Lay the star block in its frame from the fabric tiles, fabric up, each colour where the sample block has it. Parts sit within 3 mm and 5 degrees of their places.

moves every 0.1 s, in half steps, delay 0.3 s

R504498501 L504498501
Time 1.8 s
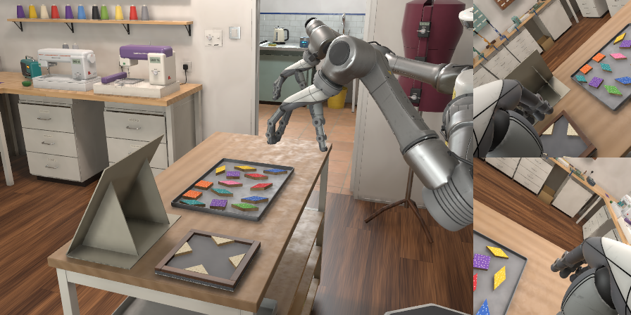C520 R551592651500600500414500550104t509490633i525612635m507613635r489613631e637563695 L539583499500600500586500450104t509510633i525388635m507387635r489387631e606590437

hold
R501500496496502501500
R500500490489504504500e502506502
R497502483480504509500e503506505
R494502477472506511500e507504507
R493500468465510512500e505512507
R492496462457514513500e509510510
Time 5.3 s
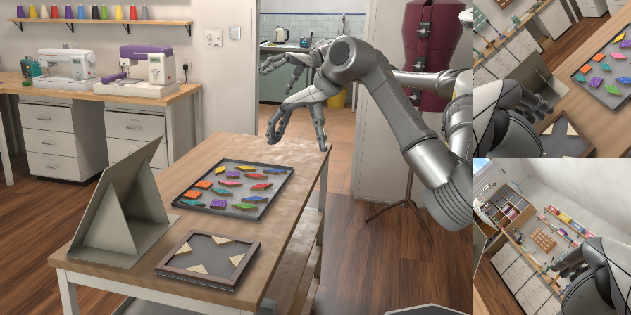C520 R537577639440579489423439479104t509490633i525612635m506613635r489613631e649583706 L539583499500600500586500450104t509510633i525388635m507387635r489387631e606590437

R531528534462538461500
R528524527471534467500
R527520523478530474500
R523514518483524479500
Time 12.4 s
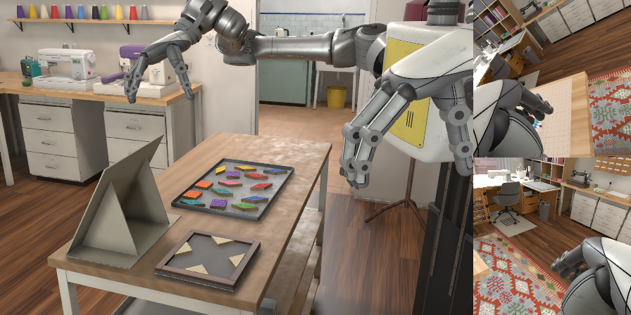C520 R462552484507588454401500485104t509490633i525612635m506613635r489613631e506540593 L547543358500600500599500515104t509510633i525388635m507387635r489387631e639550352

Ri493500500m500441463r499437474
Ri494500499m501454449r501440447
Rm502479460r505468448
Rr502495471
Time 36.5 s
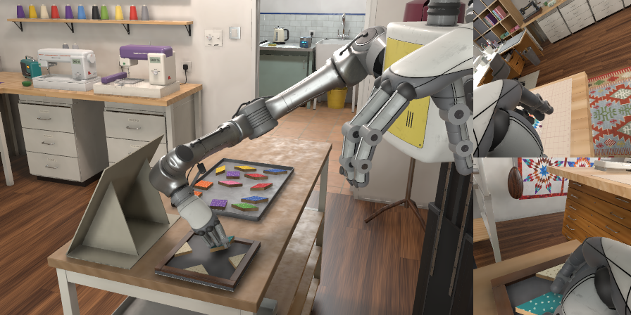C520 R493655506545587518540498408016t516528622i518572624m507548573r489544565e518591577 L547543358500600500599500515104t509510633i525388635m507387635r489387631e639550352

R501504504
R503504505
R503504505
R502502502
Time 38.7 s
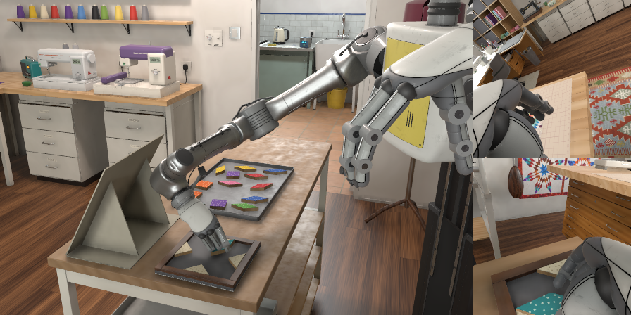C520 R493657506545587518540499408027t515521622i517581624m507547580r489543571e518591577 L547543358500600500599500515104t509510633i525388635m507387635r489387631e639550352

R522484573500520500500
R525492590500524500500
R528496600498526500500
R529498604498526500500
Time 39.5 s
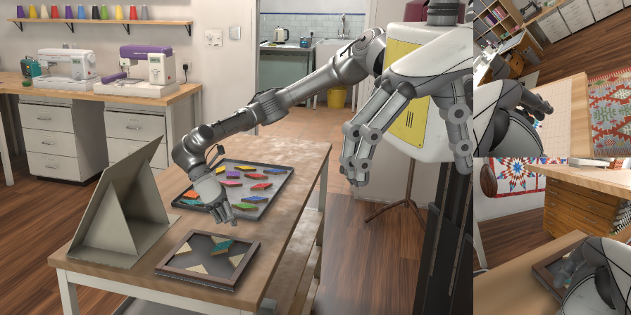C520 R500651532547588507517499401027t515521622i517581624m507547580r489543571e531589611 L547543359500600500599500514104t509510633i525388635m507387635r489387631e639550352

R529500604500528500500
R531500605500526500500
R531502603500524500500
R528504596500524500500
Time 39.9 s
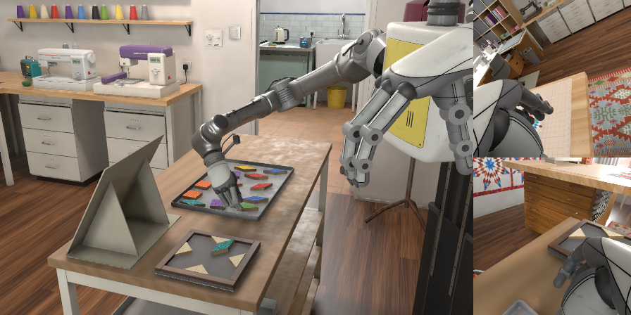C520 R506651554547588498496500400027t515521622i517581624m507547580r489543571e546583631 L547543359500600500599500515104t509510633i525388635m507387635r489387631e639550352

R524506583500522498500
R521508568500518498500
R516510551500514500500
R510510534502510500500
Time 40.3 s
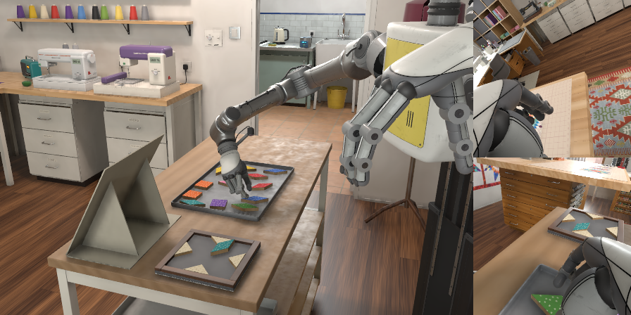C520 R512651576545589489477499403027t515521622i517581624m507547580r489543571e562575645 L547543359500600500599500515104t509510633i525388635m507387635r489387631e639550352

R507506517
hold
R502500500500500500500
hold
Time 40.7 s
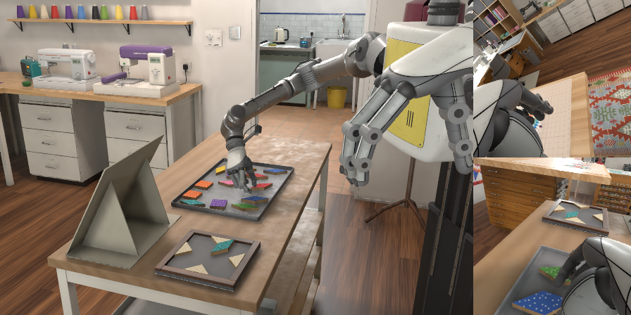C520 R515653587544588484466500406027t515521622i517581624m507547580r489543571e570571649 L547543359500600500599500515104t509510633i525388635m507387635r489387631e639550352

R503500494
R508506479
R514514468
R513518474500502500500
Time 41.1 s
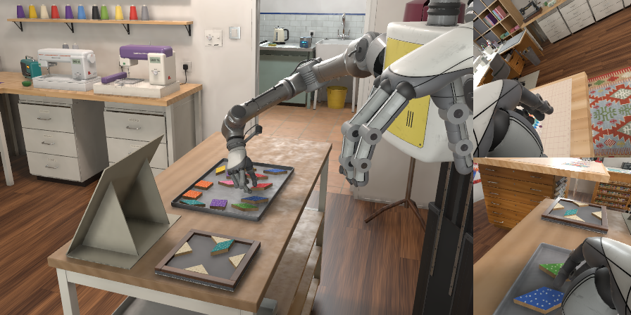C520 R515654588544588484466500406027t515521622i517581624m507547580r489543571e570571650 L547543359500600500599500515104t509510633i525388635m507387635r489387631e639550352

R507520485e497510495
R503518492
R502514498
hold
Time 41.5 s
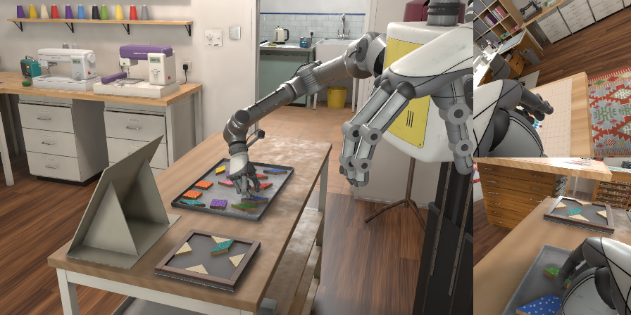C520 R517657582544588484465500406027t515521622i517581624m507547580r489543571e570573649 L547543359500600500599500515104t509510633i525388635m507387635r489387631e639550352

R502502502
hold
hold
Rt500502500i500497500
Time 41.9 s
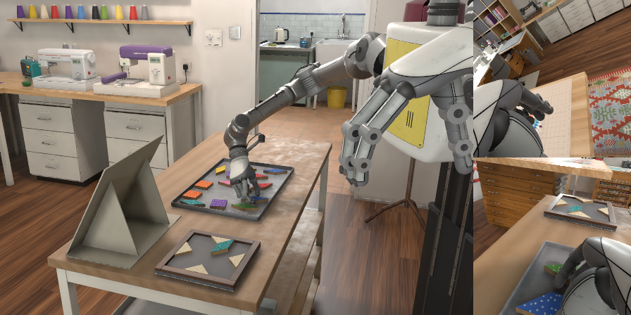C520 R517660582544588484465500406027t515521622i517581624m507547580r489543571e570575648 L547543359500600500599500515104t509510633i525388635m507387635r489387631e639550352

Rt501505500i501495500
Ri501495500
Rt501504500i501495500
Rt501504500i501495500
Rt501504500i501495500
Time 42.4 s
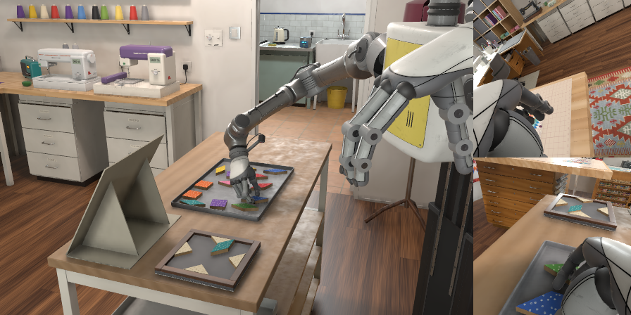C520 R517660582544588484465500406022t515524622i517577624m507547580r489543571e570575648 L547543359500600500599500515104t509510633i525388635m507387635r489387631e639550352

Rt501504500i500495500
Rt500501500i500498499
Rt500502499i500497498m500500498r500500498
Rt500504499i500496498m500500496r500500497
R502496500r500500497
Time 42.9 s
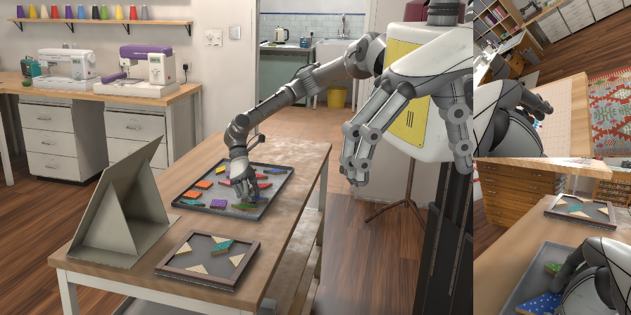C520 R517660582544588484465500406015t516527622i518571624m507547580r489543571e570575648 L547543359500600500599500515104t509510633i525388635m507387635r489387631e639550352

R502484500m500500497r500500497
R501472496
R495464479
R491464456t500504499m500500499r500501499
R485472431
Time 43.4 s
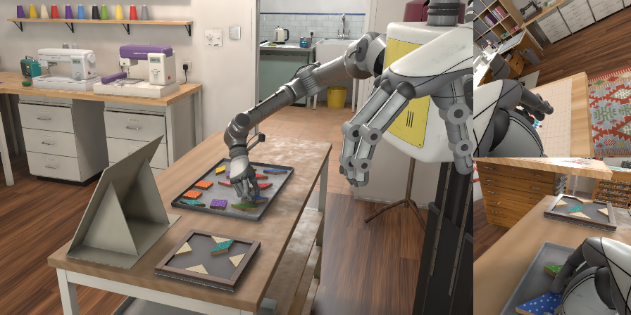C520 R517658582544588484465500406015t516527622i518571623m507547576r489543568e570574648 L547543359500600500599500515104t509510633i525388635m507387635r489387631e639550352

R481482411
R476490401
R475496396
R475498396
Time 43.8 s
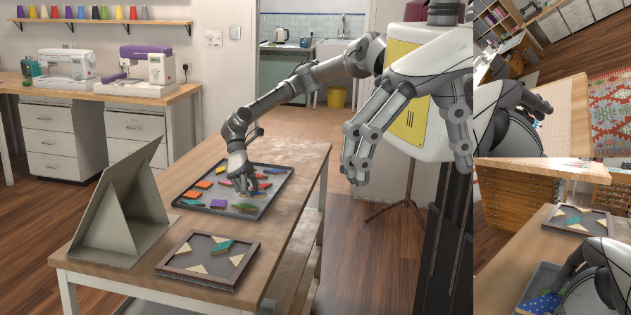C520 R515652573544588484465501406015t516528622i518571623m507547574r489544566e567573647 L547543359500600500599500515104t509510633i525388635m507387635r489387631e639550352

R475496396t500505499m500500499r500500499e446536448
R475498396t500505499i501495499m500500498
R475498396t500506499r500501498
R477498397t500506499m500501498
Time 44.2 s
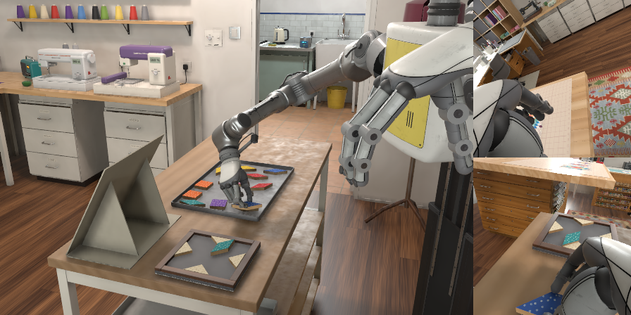C520 R509651550545588484465501406015t516528622i518571623m507547574r489544566e556582638 L547543359500600500599500515104t509510633i525388635m507387635r489387631e639550352

R477498399t500506498i501494498m500501498r500501498
R477500399t500506499
R478502405t500505499m500500498
R482504416
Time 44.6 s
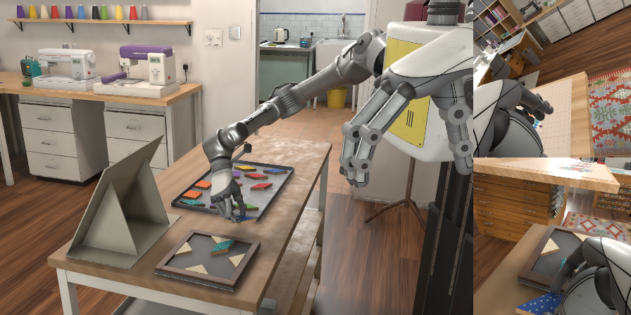C520 R504651527545588484465501406015t516528622i518571624m507548572r489545564e544590625 L547543359500600500599500515104t509510633i525388635m507387635r489387631e639550352

R483504432t500506498r500500499
R488508449
R493508468
R496504485t500505499i501495498
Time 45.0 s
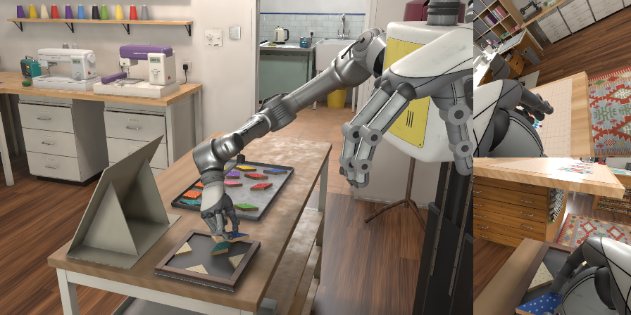C520 R499651506545588484465501406015t516528623i518571624m507548570r489546563e535595609 L547543358500600500599500515104t509510633i525388635m507387635r489387631e639550352

Rt500504499i500496499m500500501r500500501
Rt500504499m500500502r500500502
Rt500504499m500499503r500499502
R504500503t500504499r500499502
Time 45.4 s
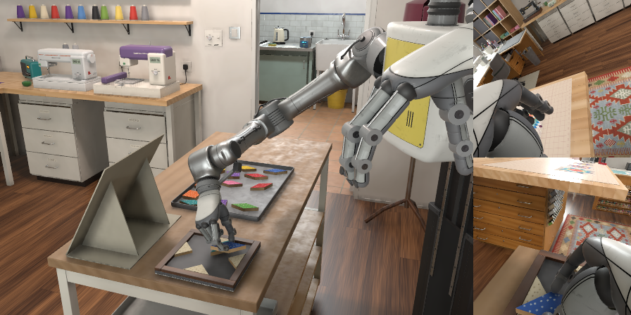C520 R497653498544588484465501406015t516528622i518571624m507548569r489546562e532598601 L547543358500600500599500515104t509510633i525388635m507387635r489387631e639550352

R504504501496502497500t500504499
R504506501494504497500
R504506501
R502506502
